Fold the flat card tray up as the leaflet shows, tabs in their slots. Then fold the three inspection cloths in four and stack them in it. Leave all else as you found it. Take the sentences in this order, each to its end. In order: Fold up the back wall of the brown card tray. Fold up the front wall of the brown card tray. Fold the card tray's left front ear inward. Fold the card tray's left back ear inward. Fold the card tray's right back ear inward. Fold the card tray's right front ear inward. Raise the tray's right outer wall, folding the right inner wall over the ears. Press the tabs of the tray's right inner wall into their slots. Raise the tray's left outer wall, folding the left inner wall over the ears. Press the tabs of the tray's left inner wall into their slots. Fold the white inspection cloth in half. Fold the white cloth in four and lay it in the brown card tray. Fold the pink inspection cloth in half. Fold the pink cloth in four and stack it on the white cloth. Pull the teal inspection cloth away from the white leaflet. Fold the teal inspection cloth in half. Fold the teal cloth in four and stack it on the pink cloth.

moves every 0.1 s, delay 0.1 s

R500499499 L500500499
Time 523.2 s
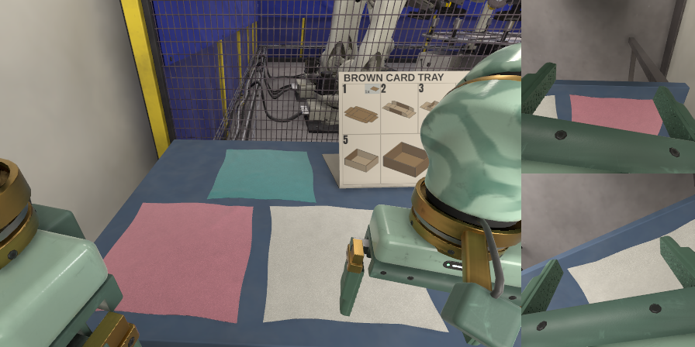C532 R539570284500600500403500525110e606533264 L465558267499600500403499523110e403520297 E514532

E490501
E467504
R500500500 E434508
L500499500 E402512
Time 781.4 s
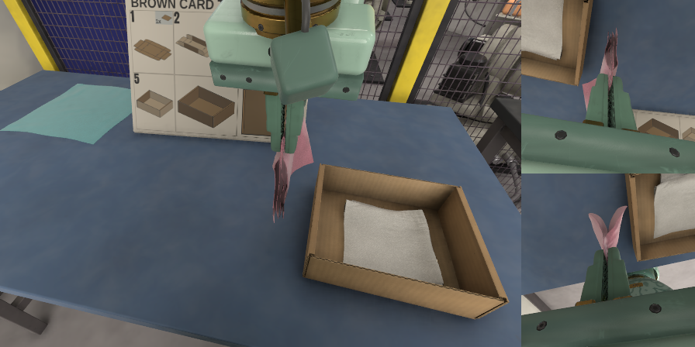C544 R511544324496598483597500477003e552500275 L506545302504599517403500523004e429493295 E512544

B500462499
B500468499
B500475499
B500481500
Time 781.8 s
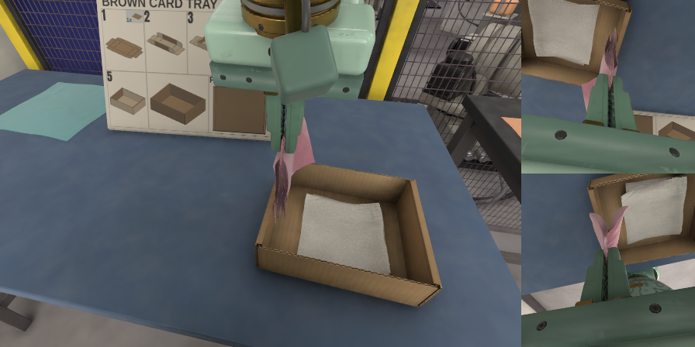C544 R511544324496598483597500477003e553500275 L506545302504599517403500523004e430493295 E512544

B500488500
B500494500
hold
hold
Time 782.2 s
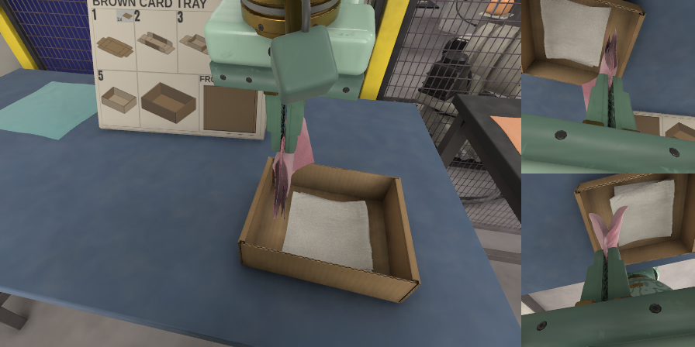C544 R511544324496598483597500477003e554500275 L506545302504599517403500523004e432493294 E512544

hold
hold
R500499499
hold
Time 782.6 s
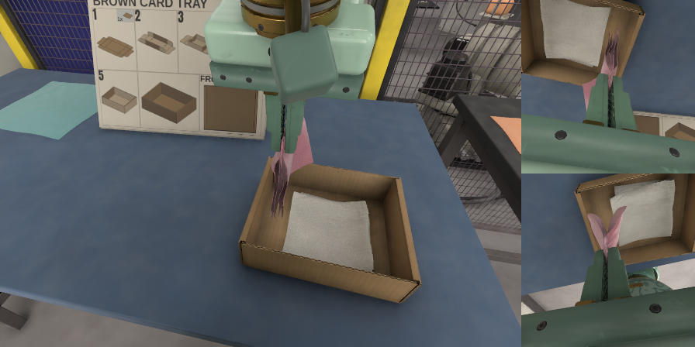C544 R511544324496598483597500477003e555500275 L506545302504599517403500523004e432493294 E512544

hold
hold
hold
hold
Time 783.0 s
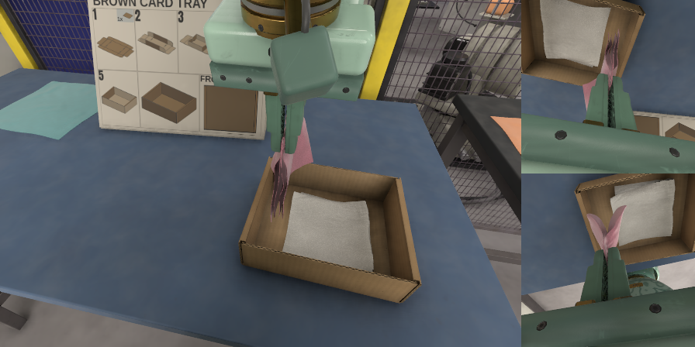C544 R511544324496598483597500477003e555500275 L506545302504599517403500523004e432493294 E512544

L500499499
hold
hold
R500506499501500506500 L499505499502500506500
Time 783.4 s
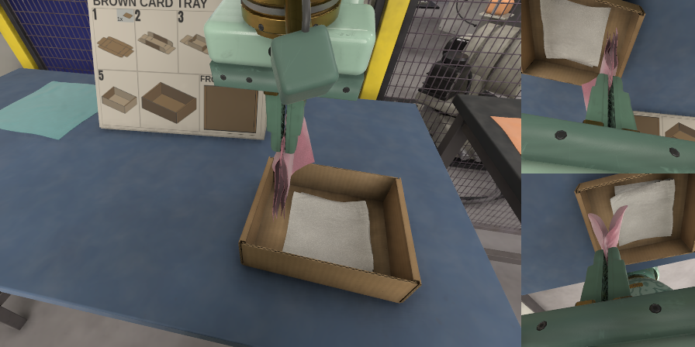C544 R511544324496598483597500477003e555500275 L506545302504599517403500523004e432493294 E512544

R500512499503501511500 L499512499503501512500
R501513499504502514500 L501514498504501514500
R499513498504501514500 L500514498504501513500
R497514498503501514500 L498515499503501513500
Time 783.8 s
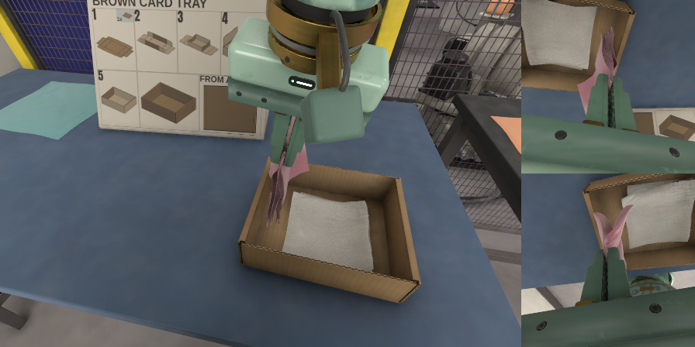C544 R511549323480597487596516476003e566503276 L506550302488597521404483524004e439491293 E512544

R497515499503501514500 L497515500503500513500
R498516500503500514500 L498516500504500513500
R498515500504500513500 L498515499504500513500
R498512499503500509500 L498512499503500509500
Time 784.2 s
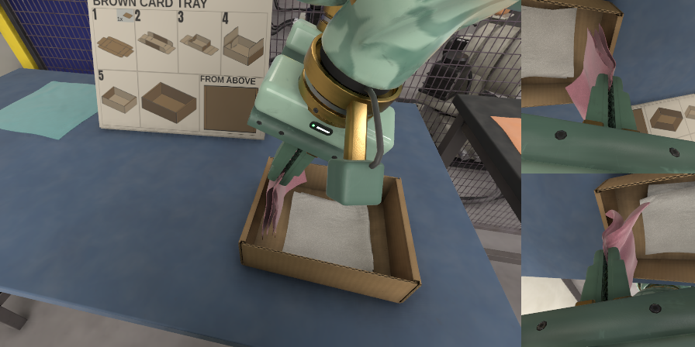C544 R510556323461592492590536477003e581511276 L505557302470592526410464523004e450489291 E512544

R498508499501500506500 L499508499501500505500
R498506499501500504500 L499507500501500504500
R500507500501500503500 L499507500501500503500
R501508499 L500508499
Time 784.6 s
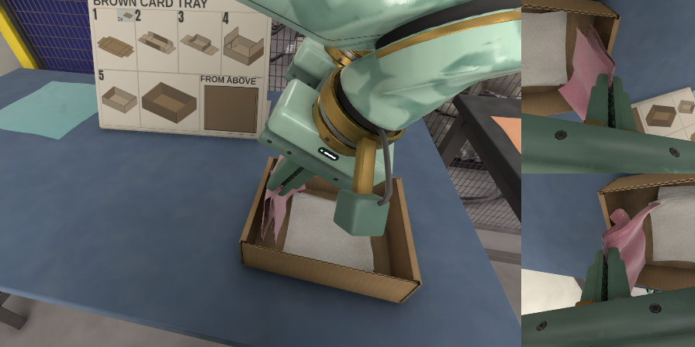C544 R510560323453588494587545477003e587517276 L505561302462588528413455522004e457490290 E512544

R502510498 L502509499
R510509497 L511509497
R520507495 L520508494
R526506492 L526507492
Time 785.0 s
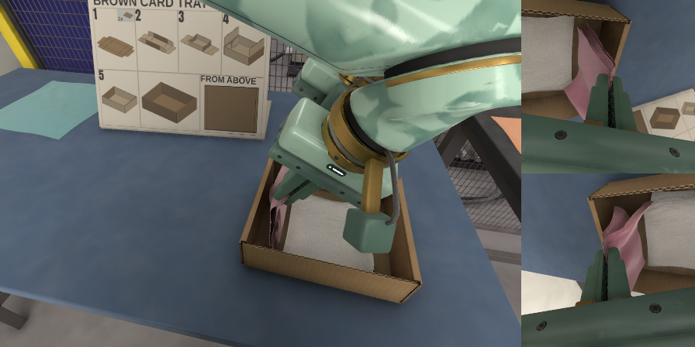C544 R513564323452588495586545478003e590520276 L508565301461588528414455522004e460492291 E512544

R527507491 L527507492
R527511492 L527510492
R528514492 L527513492
R527517492499500499500 L526517493500500499500
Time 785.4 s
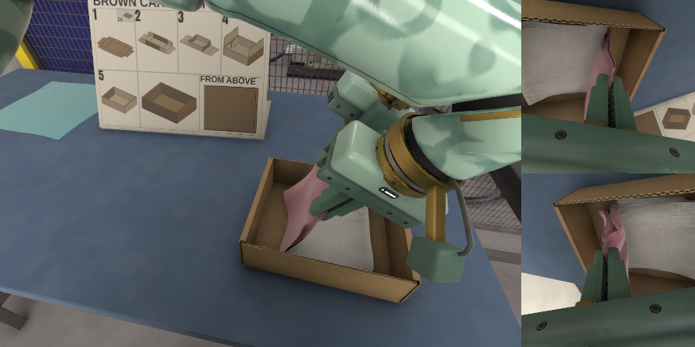C544 R525568320452588495586546478003e600522271 L520569298461588528414455522004e472496289 E512544

R524519493499500498500 L524520493500500498500
R521521494499499497500 L521522494499500496500
R518522495499499496500 L518522495499501495500
R514522496499500495500 L514521496499501495500
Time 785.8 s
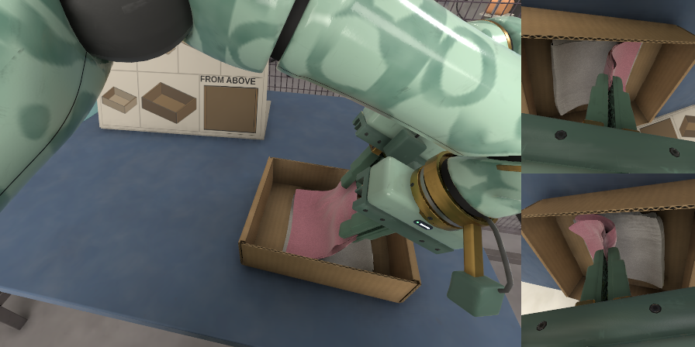C544 R535577317455589493588543478003e607526266 L530579295464589527412458522004e482504288 E512544

R511519496499500495500 L511519496499500496500
R506510497499500497500 L506511498
R502503498 L502503499500500499500
hold
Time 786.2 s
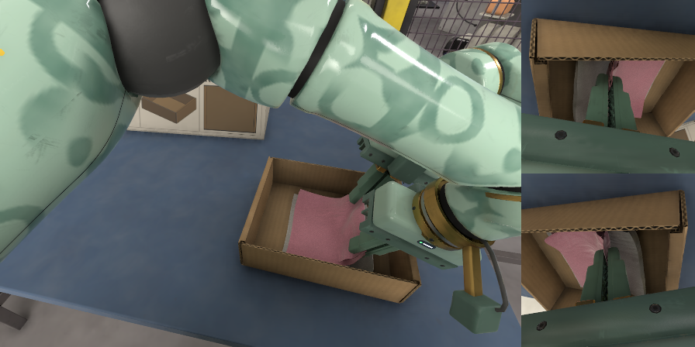C544 R539584316460591492590538477003e609528265 L534585294468591526410462523004e485510289 E512544

R499499500
R499499500500500500524 L499499500500500500523
hold
R501500499 L501499499
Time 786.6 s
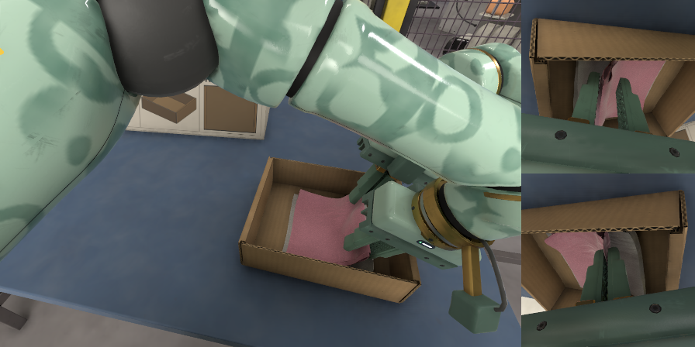C544 R539584316460591492590537477017e609528266 L534585294468591526410462523027e484510289 E512544

R502499499 L502498498
R503496499 L503496498
R506489498500500497500 L506490498500500497500
R508484497499500494500 L508484497499500494500
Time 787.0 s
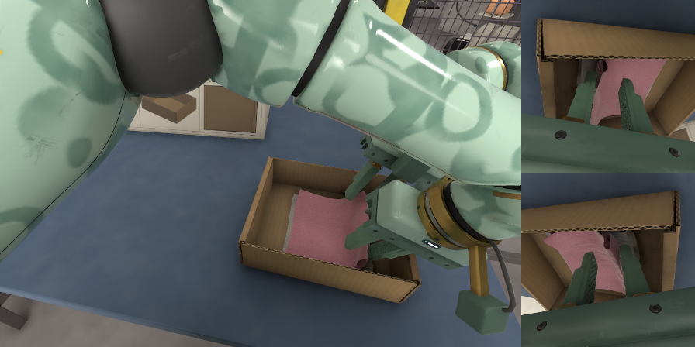C544 R541583316460591492590537477027e609528265 L535584294469591526410463523027e485509288 E512544

R506479497498500490500 L506479497497500491500
R503476499497500488500 L503477499497500488500
R498477500497500489500 L498478500497500488500
R494480501497500490500 L494480501497500490500
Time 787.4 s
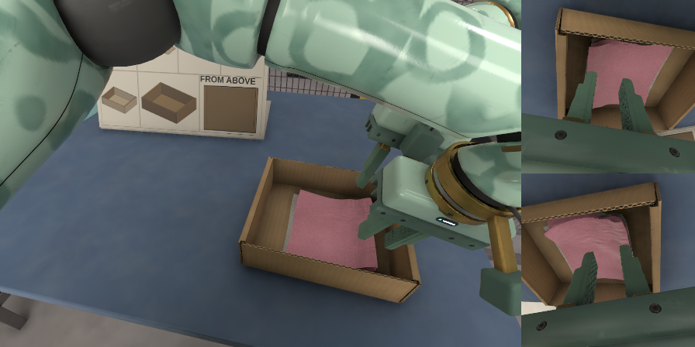C544 R543574315474596489594523476027e606520266 L538575293483596523406478524027e479506291 E512544

R492482502497500491500 L492482501497500492500e473496512
R492483502498500492500 L492483501498500492500e475498511
R495489501499500495500 L495489501499500495500
R498496500500500498500 L498496500
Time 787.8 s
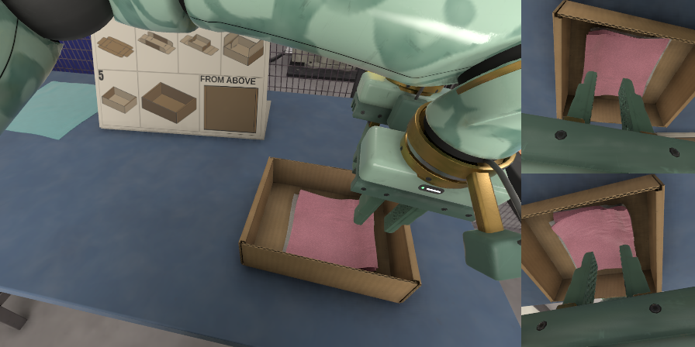C544 R540566316486598486596510475027e596511269 L535567294496598519404491525027e468504296 E512544

R501499499
hold
hold
hold
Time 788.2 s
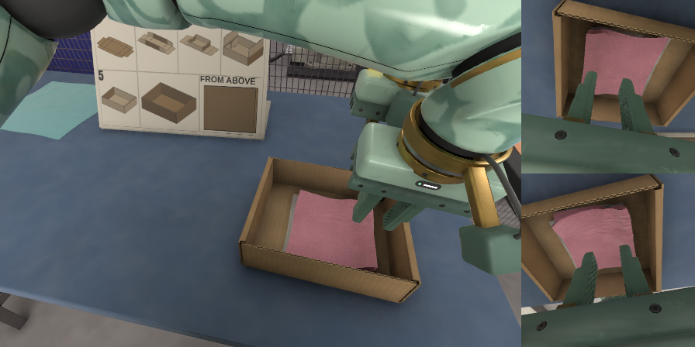C544 R540566316487598486596509475027e595510270 L534567294496598519404491525027e466503296 E512544

hold
R499500500
hold
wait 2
R503498501500500499519 L485498501499500498520
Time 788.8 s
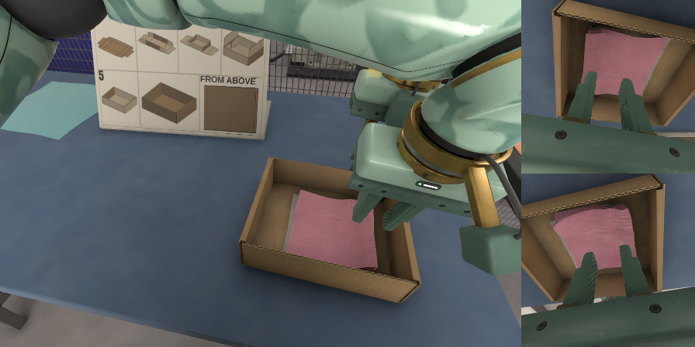C544 R540566316487598486596509475027e595510270 L534567294496598519404491525027e466503296 E512544

R507497502499500498500 L471497503499500497500
R507497503499500498500 L465497504499499497500
R508497504500500498500 L466497504499499497500
R509497504500501498500 L466497504499499497500
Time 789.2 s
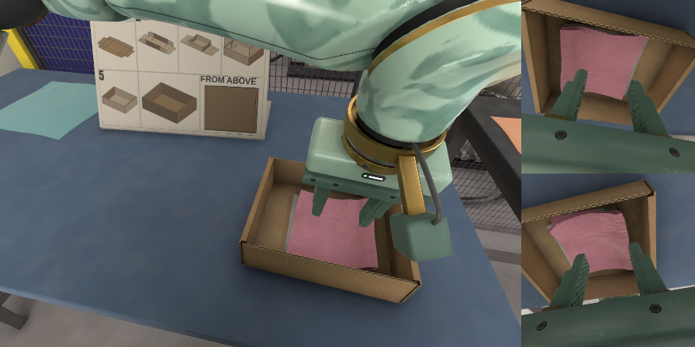C544 R542565317489598485597507475046e594510270 L522566296500598518403496524047e455503300 E512544

R507497503500500498500 L467497504499498497500
R505498501501494499500 L474498506498493497500
R504499499502488500500 L483499508497488498500
R504500498503485501500 L487500509497486499500
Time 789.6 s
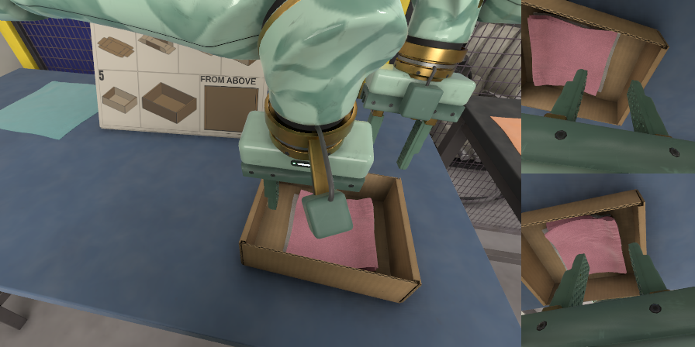C544 R545565318492599485598505481046e594509269 L510566299504599516401501517047e438504302 E512544

R503500497503485501500 L487500509497485498500
R502499497503485501500 L487499509497484498500
R502499497503485501500 L487500509497485498500
R503499498503486501500 L487500509498485498500
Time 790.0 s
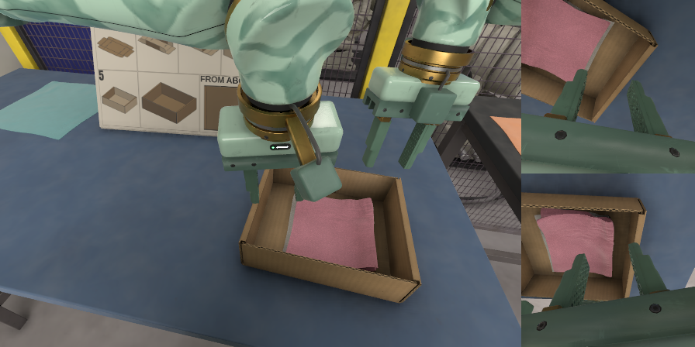C544 R547565318493599488600507504046e596508268 L504566303504599512400504494047e432506302 E512544

R503499498503486501500 L487500510498485498500
R503499497503485501500 L487499510497485498500
R503499497503485501500 L487499509497485498500
R503499498502485501500 L487500509498485498500
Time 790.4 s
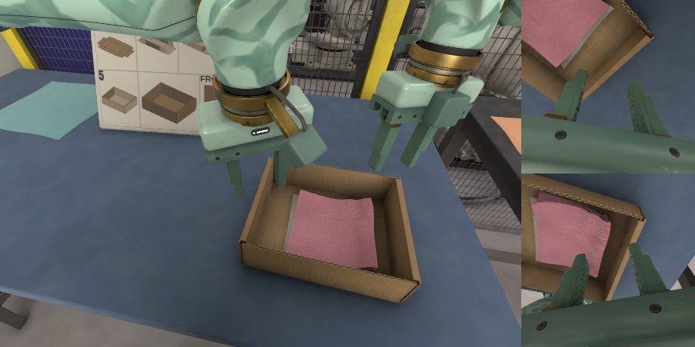C544 R548565317494599491596508527046e598508266 L499566307504600509405507471047e425508302 E512544

R502499498502486501500 L487500509498485498500
R502500497503486501500 L487500509497485498500
R502500497503485501500 L488499509497485498500
R501500498502485501500 L493499509498486498500
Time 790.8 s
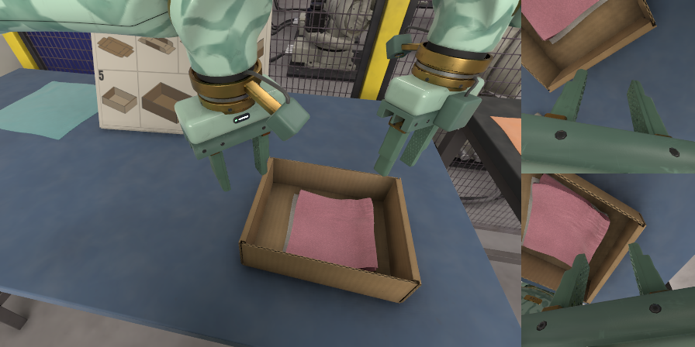C544 R549565316494600494587508548046e600508265 L493566312506600506414508449047e419511302 E512544

R500500498502485500500 L497500508498486499500
R499500498502485500500 L499501508498485500500
R499500498502485500500 L499500508498486500500
R498501498502485499500 L499500508498486499500
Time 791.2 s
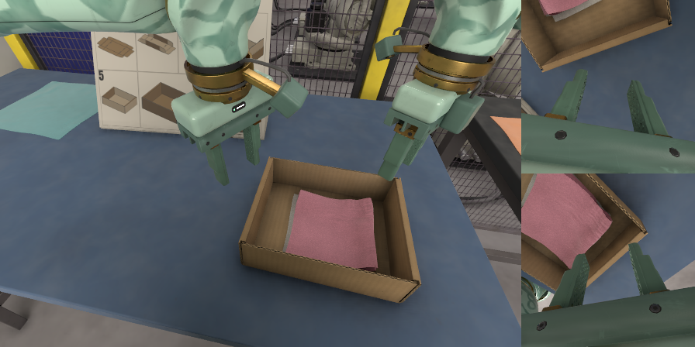C544 R549565315494600495574507567046e601508264 L492566315506600504428507431047e417512302 E512544

R498501498502485499500e498496499 L499500507498486499500
R498500498502486500500 L499500507498486500500
R499500498502485500500 L499500508499486500500
R499500498502485500500 L499500508499485499500
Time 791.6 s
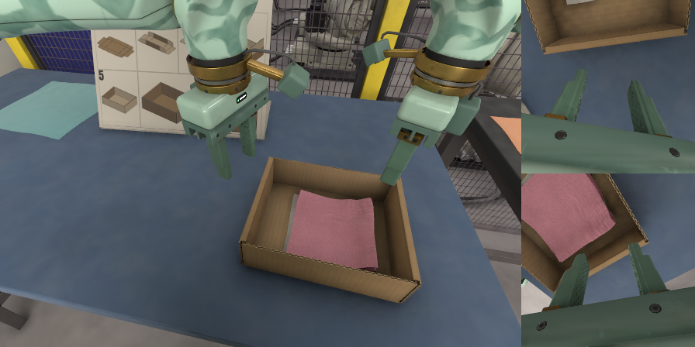C544 R548566315496600497557505582046e601507264 L491567319506600502445505417047e418513303 E512544

R498500498502485500500 L499500508498485499500
R498500498502485500500 L499500508498486500500
R498501498502485500500 L499501507498486500500
R498501498502485499500 L499500507498486499500
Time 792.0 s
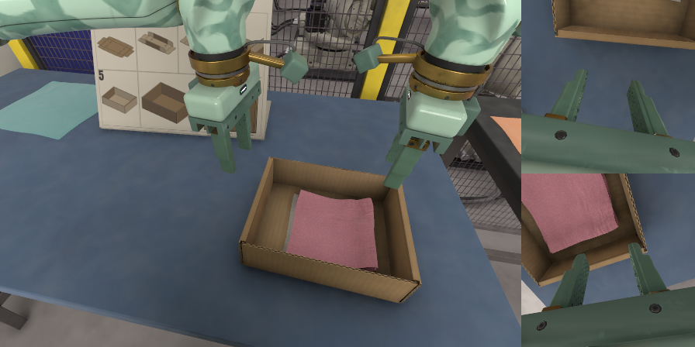C544 R548566314496600500536502593046e601507263 L491567323506600500465502407047e418514303 E512544

R498500498501486499500 L499500507498487499500
R499499498501492500500 L499500505499492500500
R500500499 L500500501500497500500
R500500499500500500500
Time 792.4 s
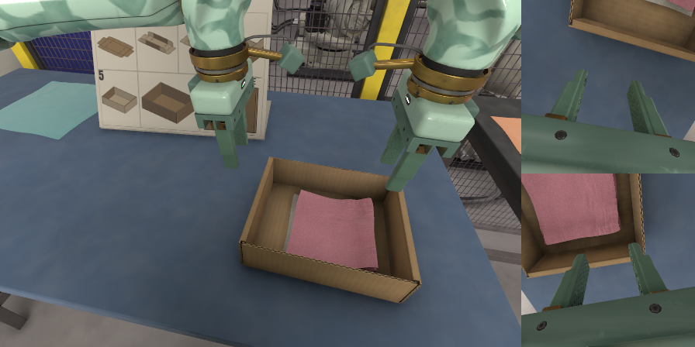C544 R547566314497600501520500598046e601507263 L490567326507600498480500402047e418515304 E512544

hold
hold
R500499500 B500503500
B501509500
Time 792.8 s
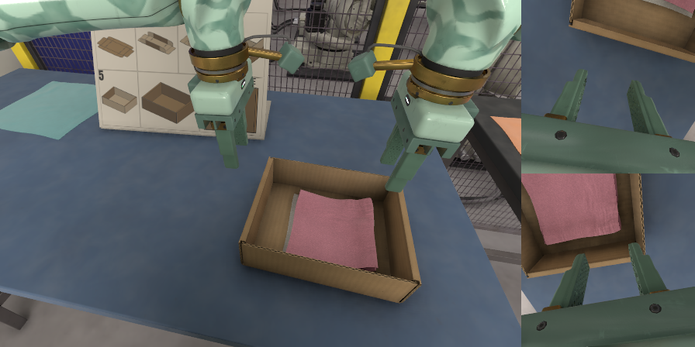C544 R547567314497600501520500598046e601507263 L490567326507600499480500402047e418516304 E512544

B501515500
B502521500
B502527500
B502533500
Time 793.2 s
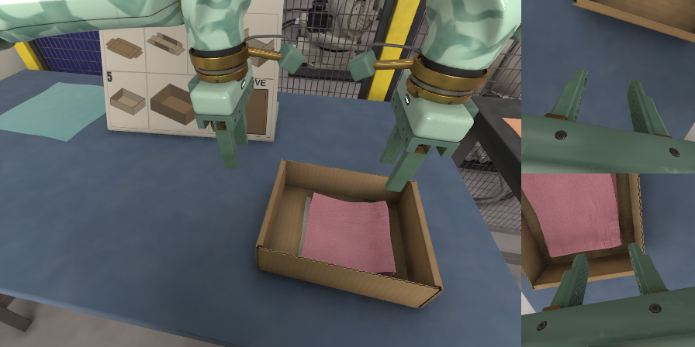C544 R547567314497600501520500598046e602507263 L490567326507600499480500402047e419516303 E512544

B503539500
B504544500
B504549500
B504553500
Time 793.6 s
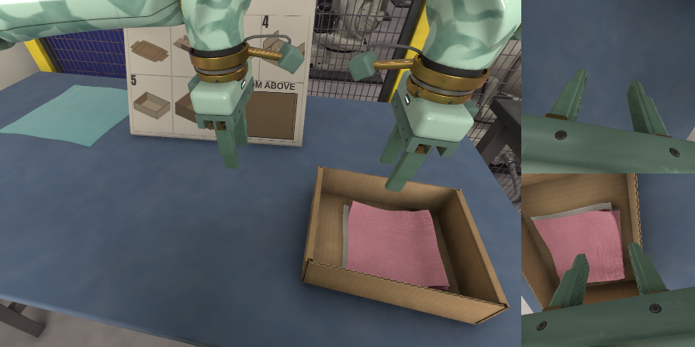C544 R547567314497600501520500598046e604507263 L490567325507600499480500402047e421516303 E512544

B504557500
B505560500
B505564499
B505567500
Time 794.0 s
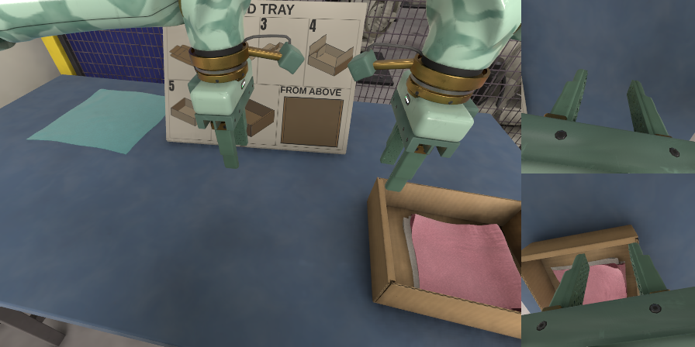C544 R547567314497600501520500598046e604507262 L490567326507600499480500402047e422516303 E512544

B505569500
B506570500
B506571500
B506572500
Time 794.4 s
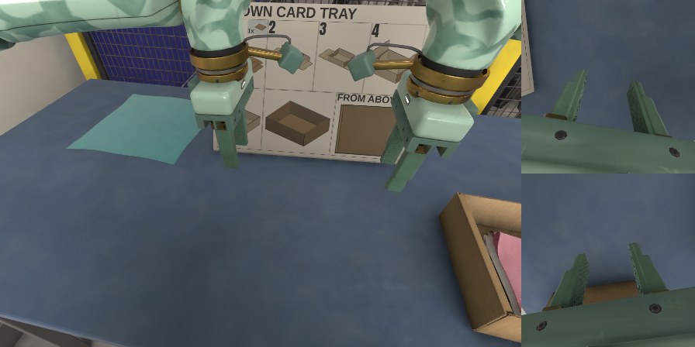C544 R547567314497600501520500598046e605507262 L490567326507600499480500402047e422516303 E512544

B505572500
B505571500
B506570500
B506569499
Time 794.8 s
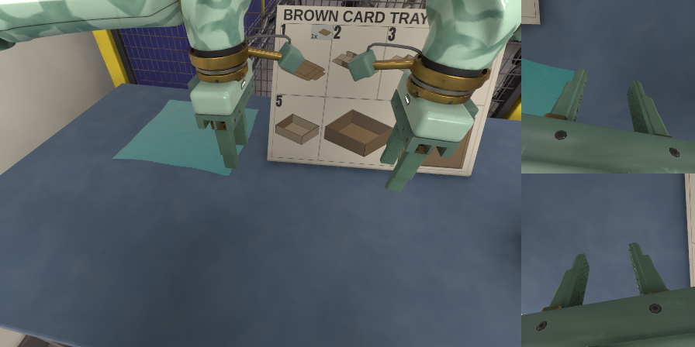C544 R547567314497600501520500598046e605507262 L491567326507600499480500402047e422516303 E512544

B505567500
B505563500
B505560500
B504556500
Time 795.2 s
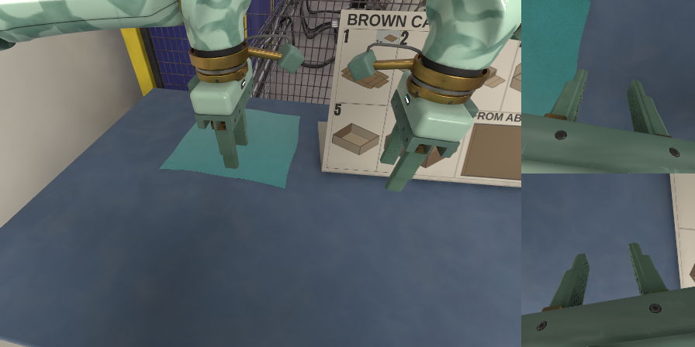C544 R547566314497600501520500598046e604507263 L491567326507600499480500402047e422516303 E512544

B504552500
B504548500
B503543500
B503538500
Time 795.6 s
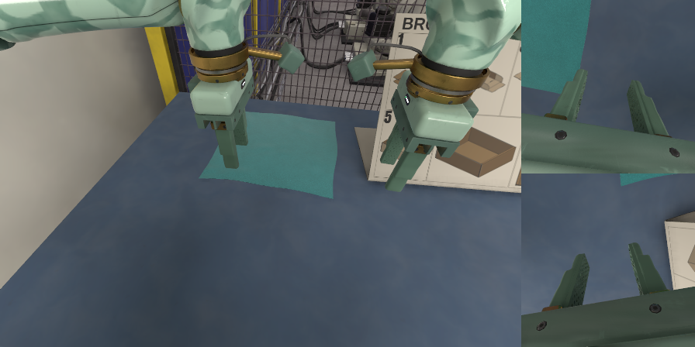C544 R547567314497600501521500598046e604507263 L491567325507600499480500402047e421516303 E512544

B502533500
B502527500
B502520500
B501514500
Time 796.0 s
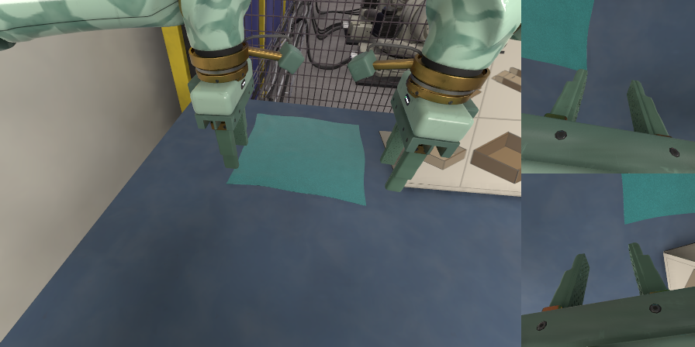C544 R547567314497600501521500598046e603507263 L491567325507600499480500402047e420516303 E512544

L501499499 B500508500
hold
hold
hold
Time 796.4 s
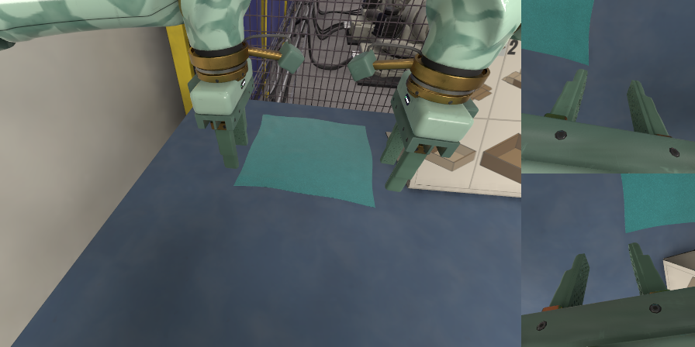C544 R547567314497600501521500598046e601507263 L491567325507600499480500402047e418516304 E512544

hold
hold
hold
R504505516 L504505516
